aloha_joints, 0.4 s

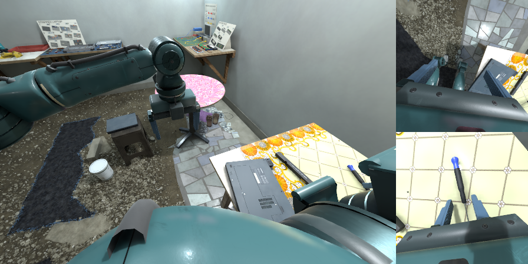R joints 98 125 -128 66 120 -41 -47, 76 -764 40, 37 -18 -91, -44 -90 -1, 44. L joints 95 2 -83 86 95 -98 84, 410 -71 278, 0 0 -100, 0 -100 0, 110. Torso joints 379. Base. Head -20 45. Camera 106 -28 570, 66 -24 -71, -34 -94 0
[1.661, 0.042, -1.448, 1.497, 1.653, -1.703, 1.465, 1.00, 1.710, 2.183, -2.233, 1.148, 2.091, -0.722, -0.823, 0.40, 0.379, 0.000, 0.000, 0.000, -0.351, 0.784]

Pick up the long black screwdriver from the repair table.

[1.661, 0.042, -1.449, 1.496, 1.653, -1.703, 1.465, 1.00, 1.761, 2.171, -2.287, 1.117, 2.092, -0.708, -0.838, 0.40, 0.379, 0.000, 0.000, 0.000, -0.351, 0.784]
